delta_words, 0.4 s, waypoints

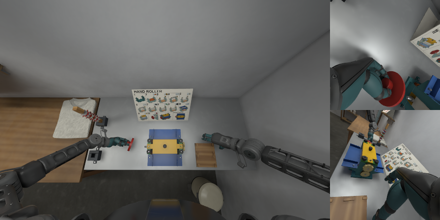R 293 718 59, -1 100 0, -84 -1 54, 96, tips 15 -11 123, 23 105 125, 6 105 125, -10 40 66. L -273 850 64, 93 28 -26, 19 -93 -33, 24, tips 15 -26 124, 24 -65 125, 6 -64 125, -10 -43 56. Base. Head 0 69. Camera 1722, 0 93 36, 100 0 0

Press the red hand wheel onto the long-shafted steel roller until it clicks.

R right 0t501500500i500500500m500499500r500500499 L right 60 down 9 near 20 tipnear 16 ccw 16 tipright 12 close 15t502480494i498511497m500509497r500500500 B500500500
